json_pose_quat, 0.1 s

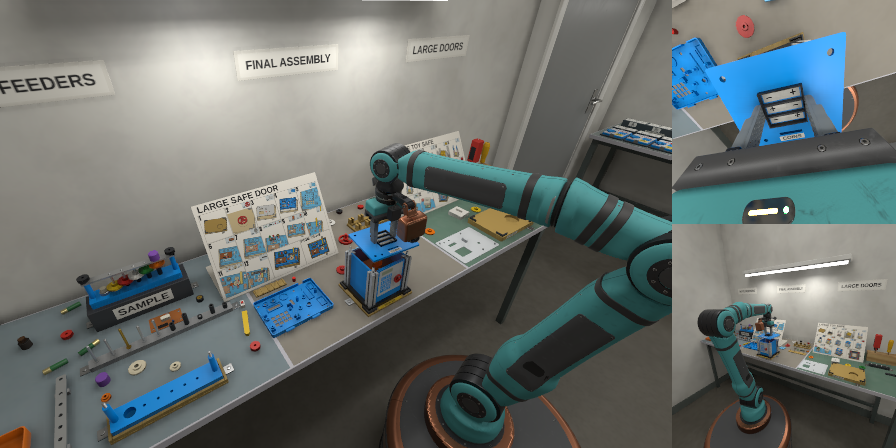R 435 6 206, 0 0 -100, -33 -95 0, 55. Base. Camera 13 672 771, 56 -61 -56, -73 -68 1
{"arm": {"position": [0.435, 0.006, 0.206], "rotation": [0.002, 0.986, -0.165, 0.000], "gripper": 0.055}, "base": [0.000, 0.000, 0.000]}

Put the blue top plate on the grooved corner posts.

{"arm": {"position": [0.437, 0.020, 0.192], "rotation": [0.002, 0.993, -0.122, -0.001], "gripper": 0.045}}
